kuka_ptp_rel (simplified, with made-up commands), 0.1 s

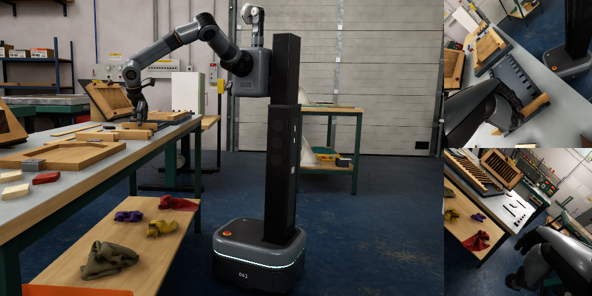R joints -16 54 43 121 86 -93 -23, 402 -481 995, 0 1 -100, 87 50 1, 52, tips 17 12 124, 27 81 125, 6 81 125, -16 81 121. L joints 26 119 -63 91 150 -62 -104, 317 614 888, -8 21 -97, -39 89 22, 1, tips 16 -38 123, 24 -55 124, 6 -56 124, -13 -40 64. Torso joints 619. Base. Camera -727 1844 1051, 46 -87 -17, -88 -47 2

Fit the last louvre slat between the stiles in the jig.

R: PTP_REL {A1 -0.05, A2 -0.06, A3 0.10, A4 0.01, A5 0.03, A6 -0.03, A7 -0.07}
L: PTP_REL {A1 0.24, A2 0.98, A3 0.20, A4 0.56, A5 0.31, A6 -0.48, A7 0.22}
L: GRIP(0.0)
L: SET_ring({ring_x 0.0, ring_y 0.0, ring_z -1.3})
